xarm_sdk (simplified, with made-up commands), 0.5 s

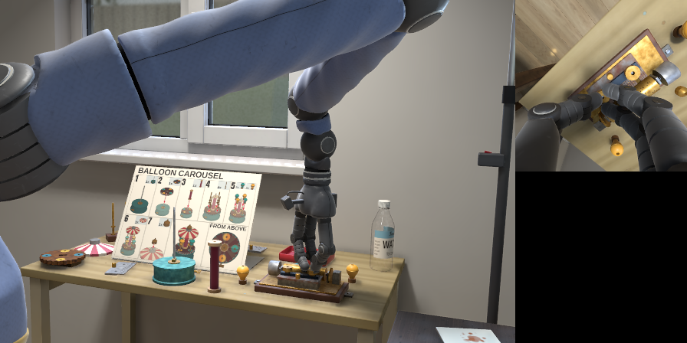R 764 -376 74, 1 1 -100, 62 78 2, 0, tips 0 -10 174, 15 11 177, -15 11 177. Camera -419 -803 446, 89 43 -14, 43 -90 2
arm.set_servo_cartesian([763.7, -376.5, 73.7, 179.1, 0.1, 141.3])
arm.set_gripper_position(0)
arm.move_thumb(0.0, -9.8, 173.6)
arm.move_index(15.2, 10.9, 177.1)
arm.move_middle(-15.2, 11.0, 177.0)

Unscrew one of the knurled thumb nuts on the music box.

arm.set_servo_cartesian([766.2, -377.0, 70.1, 179.4, 0.7, 196.3])
arm.move_thumb(0.0, -5.5, 172.7)
arm.move_index(15.2, 5.6, 175.0)
arm.move_middle(-15.2, 6.0, 174.9)
